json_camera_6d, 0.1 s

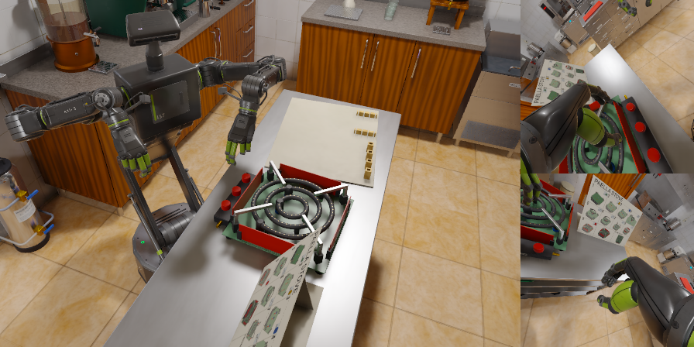R -358 -14 1195, -3 76 65, 63 52 -58, 24, tips 15 28 125, 23 66 125, 6 66 125, -10 40 66, -22 39 59. L -76 -66 1310, -2 74 68, 35 -63 69, 70, tips 15 -4 124, 24 -89 125, 7 -90 125, -10 -40 66, -21 -39 59. Base. Camera 1948, 3 -76 -65
{"right": {"position": [-0.358, -0.014, 1.195], "rotation": [0.779, -0.394, 0.489, 0.627, 0.523, -0.578], "gripper": 0.024, "thumb": [0.015, 0.028, 0.125], "index": [0.023, 0.066, 0.125], "middle": [0.006, 0.066, 0.125], "ring": [-0.010, 0.040, 0.066], "little": [-0.022, 0.039, 0.059]}, "left": {"position": [-0.076, -0.066, 1.310], "rotation": [-0.935, -0.254, 0.248, 0.355, -0.627, 0.694], "gripper": 0.070, "thumb": [0.015, -0.004, 0.124], "index": [0.024, -0.089, 0.125], "middle": [0.007, -0.090, 0.125], "ring": [-0.010, -0.040, 0.066], "little": [-0.021, -0.039, 0.059]}, "base": [0.000, 0.000, 0.000]}

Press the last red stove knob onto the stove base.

{"right": {"position": [-0.358, -0.014, 1.195], "rotation": [0.779, -0.393, 0.489, 0.627, 0.523, -0.577], "gripper": 0.024, "thumb": [0.014, 0.027, 0.125], "index": [0.023, 0.066, 0.125], "middle": [0.006, 0.066, 0.125], "ring": [-0.010, 0.040, 0.066], "little": [-0.021, 0.039, 0.059]}, "left": {"position": [-0.047, -0.111, 1.329], "rotation": [-0.993, -0.099, 0.070, 0.118, -0.662, 0.741], "gripper": 0.071, "thumb": [0.015, -0.004, 0.124], "index": [0.024, -0.090, 0.125], "middle": [0.007, -0.090, 0.125], "ring": [-0.010, -0.040, 0.066], "little": [-0.021, -0.039, 0.059]}, "base": [0.000, 0.000, 0.000]}
